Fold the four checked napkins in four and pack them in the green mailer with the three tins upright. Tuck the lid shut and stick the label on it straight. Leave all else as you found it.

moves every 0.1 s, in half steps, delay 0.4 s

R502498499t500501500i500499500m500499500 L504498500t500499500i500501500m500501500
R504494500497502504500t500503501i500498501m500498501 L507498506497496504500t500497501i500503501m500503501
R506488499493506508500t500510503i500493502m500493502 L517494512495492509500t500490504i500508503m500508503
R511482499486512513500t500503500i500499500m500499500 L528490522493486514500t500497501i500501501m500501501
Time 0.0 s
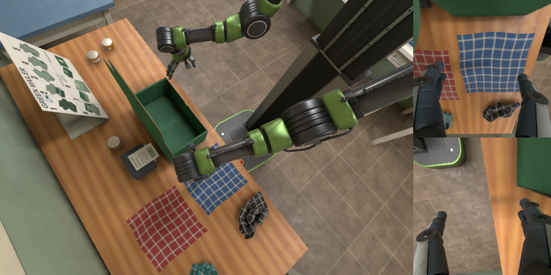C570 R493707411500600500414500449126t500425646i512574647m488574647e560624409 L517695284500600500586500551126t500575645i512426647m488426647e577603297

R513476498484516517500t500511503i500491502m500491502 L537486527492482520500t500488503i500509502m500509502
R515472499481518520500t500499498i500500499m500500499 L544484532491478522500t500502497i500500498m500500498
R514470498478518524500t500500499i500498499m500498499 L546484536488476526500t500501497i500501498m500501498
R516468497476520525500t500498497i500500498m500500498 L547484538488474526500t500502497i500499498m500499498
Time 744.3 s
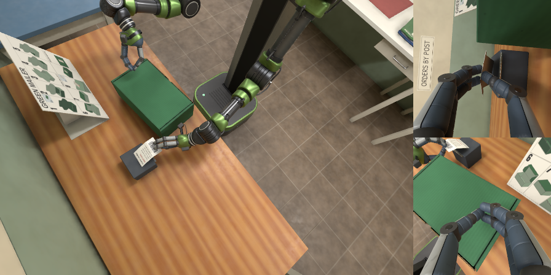C570 R441683392495574433400501509000t500496645i512505646m488504646e498664474 L471701309402504481504600500000t500506643i512493645m488493645e582670384

L513440518501498497500
L514440520501496497500
L512444521501496497500
L513446523501496497500
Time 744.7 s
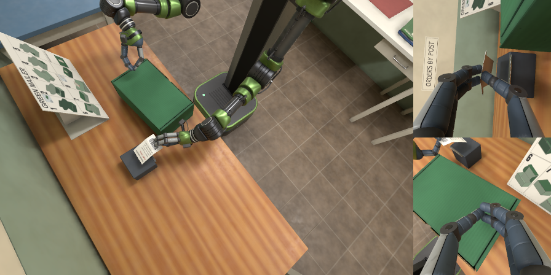C570 R441683392495574433400501509000t500496645i512505646m488504646e498664474 L472694310402504481504600500000t500506643i512493645m488493645e584671387

L511450528
L512452534501496497500
L513456541499496498500
L512458543499496498500
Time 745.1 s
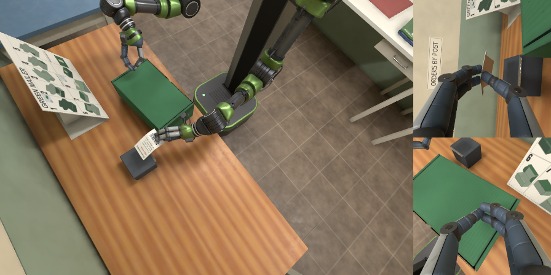C570 R441683392495574433400501509000t500496645i512505646m488504646e498664474 L474684313402506479506600501000t500506643i512493645m488493645e586672389

L512464543499496498500
L508470536
L507482523
hold
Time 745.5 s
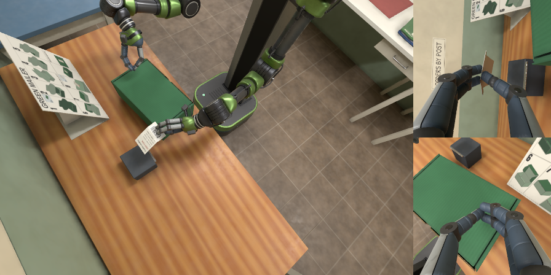C570 R441683392495574433400501509000t500496645i512505646m488504646e498663474 L476677319403508477508600501000t500506643i512493645m488493645e588674393

hold
hold
L499498521502498499500
L498498538504498500500
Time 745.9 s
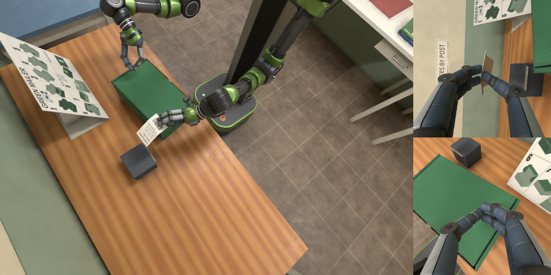C570 R441683392495574433400501509000t500496645i512505646m488504646e498663474 L477673324404509475509600501000t500506643i512493645m488493645e589674396

L496498562508496498500
L498500574510496498500
L494500585510496498500
L494502589510496498500
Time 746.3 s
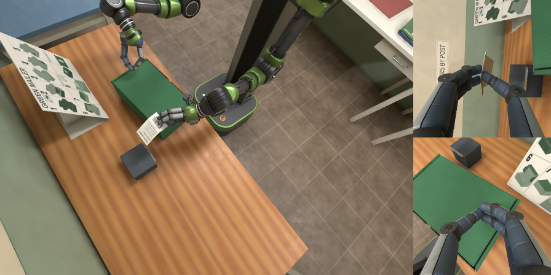C570 R441683392495574433400501509000t500496645i512505646m488504646e498663474 L477672326404509475509600502000t500506643i512493645m488493645e590675397

L492502590510496498500
L493502588511496499500
L492500581511496499500
L491502575511496499500
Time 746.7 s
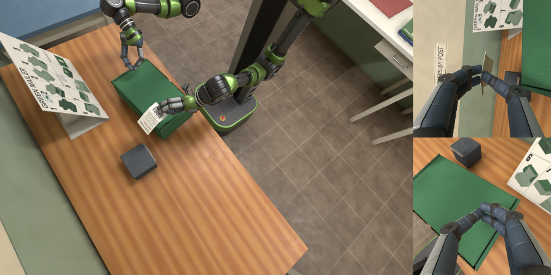C570 R441683392495574433400501509000t500496645i512505646m488504646e498663474 L476673339405512473510599508000t500506643i512493645m488493645e593676402

L489504565508496498500
L488508559508496498500
L487512553508496498500
L486514551508496498500
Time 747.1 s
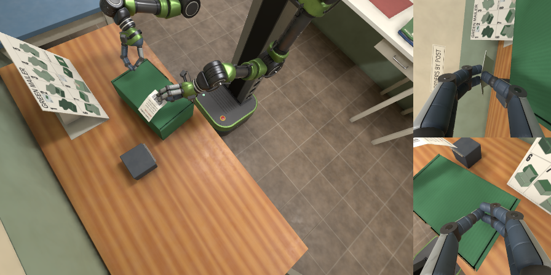C570 R441683392495574433400501509000t500496645i512505646m488504646e498663474 L475673353405515471511598515000t500506643i512493645m488493645e597677406

L488516550508498498500
L487518548508498498500
L488520545506496499500
L488520541506496499500
